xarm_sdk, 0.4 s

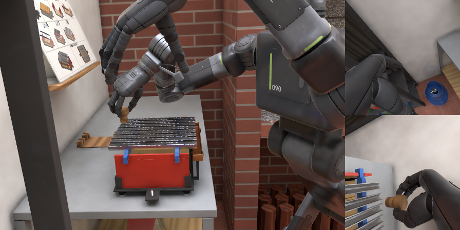R 469 -273 1071, 14 -47 -87, 96 28 0, 25, tips 15 26 124, 24 66 125, 6 66 125, -10 43 56, -22 41 51. L 561 155 1269, -11 -16 -98, -90 43 3, 96, tips 15 12 123, 21 -106 124, 4 -106 125, -13 -107 122, -28 -104 102. Base. Camera 771 650 1364, -43 -85 -31, -88 46 -5
right.set_servo_cartesian([469.0, -272.6, 1071.1, 179.8, 29.2, 105.9])
right.set_gripper_position(223)
right.move_thumb(14.7, 25.8, 123.9)
right.move_index(24.4, 65.8, 125.4)
right.move_middle(5.8, 66.2, 125.4)
right.move_ring(-10.5, 43.2, 55.5)
right.move_little(-21.9, 41.4, 50.7)
left.set_servo_cartesian([560.6, 154.9, 1268.6, 178.1, -11.1, -114.9])
left.set_gripper_position(850)
left.move_thumb(15.1, 12.0, 123.1)
left.move_index(21.1, -105.6, 124.2)
left.move_middle(4.0, -106.2, 125.3)
left.move_ring(-12.5, -106.9, 121.5)
left.move_little(-28.1, -104.4, 102.2)
base.move(0.0, 0.0, 0.0)

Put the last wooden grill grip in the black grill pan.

right.set_servo_cartesian([435.7, -156.4, 1068.5, 180.0, 29.1, 107.1])
right.set_gripper_position(91)
right.move_thumb(17.9, 56.1, 113.0)
right.move_index(21.4, 49.5, 120.2)
right.move_middle(5.7, 50.3, 119.0)
right.move_ring(-10.7, 43.5, 55.3)
right.move_little(-21.4, 41.4, 50.7)
left.set_servo_cartesian([560.6, 155.6, 1268.6, 178.2, -11.2, -114.9])
left.move_thumb(15.0, 12.0, 123.1)
base.move(0.0, 0.2, 0.0)
